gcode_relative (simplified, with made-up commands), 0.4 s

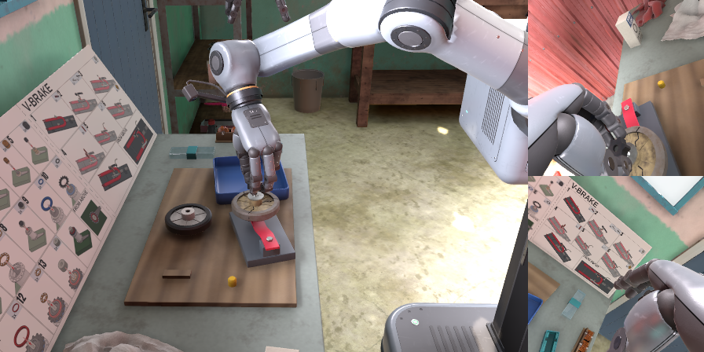R 576 -193 332, 0 0 -100, 100 0 0, 96, tips 17 -13 122, 29 106 123, 6 107 125, -18 107 121. L 574 152 113, 0 0 -100, 50 -87 0, 20, tips 16 -26 123, 25 -62 124, 6 -63 125, -14 -43 56. Camera 522 952 581, 4 -87 -49, -100 -3 -1

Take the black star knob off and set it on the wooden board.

T1 G91 G1 X-0.2 Y-0.6 Z0.0
T2 G91 G1 X8.4 Y10.4 Z17.9 A0.0 B0.0 C-31.8 S4.8
T2 M100 (thumb) 1.0 -3.0 -1.0
T2 M100 (index) 0.0 2.1 -0.3
